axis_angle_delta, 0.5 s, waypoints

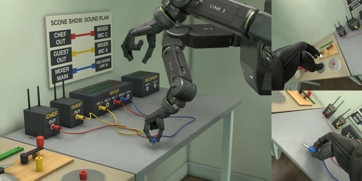R 452 93 37, -1 4 -100, 94 -35 -2, 10, tips 12 27 105, 21 48 106, 6 50 105, -8 34 51, -17 33 46. L 498 322 356, 17 -3 -98, -97 17 -18, 25, tips 13 -20 104, 20 -58 105, 6 -58 105, -8 -34 55, -18 -32 50. Base. Camera 455 1382 533, 5 -97 -25, -100 -5 -1

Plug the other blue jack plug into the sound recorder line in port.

right position: -0.9 -15.0 4.0; rotation: 0.37 0.74 -0.55 19.7; gripper: 0.0; thumb: 0.2 1.6 -0.6; index: -0.2 -0.9 -0.4; middle: -0.1 -0.7 -0.4; ring: 0.0 0.0 -0.3; little: 0.0 0.0 -0.2
left position: 0.0 -0.1 0.0; rotation: 1.00 -0.01 0.00 0.1; gripper: 2.5; thumb: 0.0 0.0 0.0; index: 0.0 0.0 0.0; middle: 0.0 0.0 0.0; ring: 0.0 0.0 -0.1; little: 0.0 0.0 0.0
base: 0.0 0.0 0.0
